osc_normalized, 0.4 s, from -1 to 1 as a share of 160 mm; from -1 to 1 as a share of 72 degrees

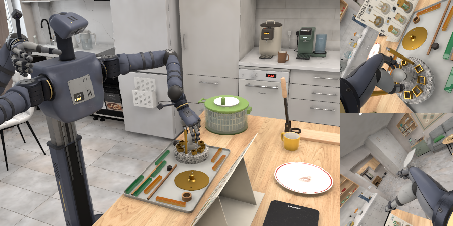R 517 -380 647, 95 29 -13, 30 -95 5, 96, tips 15 -12 123, 21 106 124, 4 106 125, -13 107 122, -28 104 102. L 529 278 105, 5 13 -99, -93 36 0, 57, tips 15 -10 124, 24 -81 126, 6 -82 126, -10 -41 60, -22 -40 54. Camera 1409 -892 866, -60 70 -40, 77 63 -6

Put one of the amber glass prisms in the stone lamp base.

[0.001, 0.001, 0.000, 0.000, 0.000, 0.000, -1.00, 0.000, 0.000, 0.000, 0.000, 0.000, 0.000, 0.000, 0.000, 0.000, 0.000, 0.000, 0.000, 0.000, 0.000, 0.000, -0.004, -0.003, 0.121, 0.000, 0.000, 0.000, -0.16, 0.000, 0.000, 0.000, 0.000, 0.000, 0.000, 0.000, 0.000, 0.000, 0.000, -0.001, 0.006, -0.006, -0.006, 0.000]
